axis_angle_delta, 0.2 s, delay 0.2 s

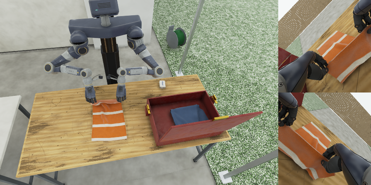R 363 -176 126, 0 0 -100, 100 5 0, 0, tips 17 46 121, 23 59 126, 4 57 125, -13 51 122, -28 53 109. L 385 29 125, 0 0 -100, -97 24 0, 0, tips 18 -45 122, 23 -61 127, 5 -58 127, -12 -50 122, -28 -52 110. Base. Camera 1184 10 1262, -59 13 -80, 18 98 3

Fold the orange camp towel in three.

right position: 2.1 -0.1 -1.4; rotation: -0.06 0.93 -0.37 3.9; thumb: 0.4 3.2 -2.0; index: -0.4 -2.6 -1.2; middle: 0.0 -1.2 -0.6; ring: 0.0 0.0 0.0; little: 0.0 0.0 0.0
left position: 2.5 0.1 -1.4; rotation: 0.27 0.96 -0.02 3.3; thumb: 0.4 -3.3 -2.1; index: -0.4 2.8 -1.3; middle: 0.0 1.4 -0.7; ring: 0.0 0.0 0.0; little: 0.0 0.0 0.0
base: 0.0 0.0 0.0
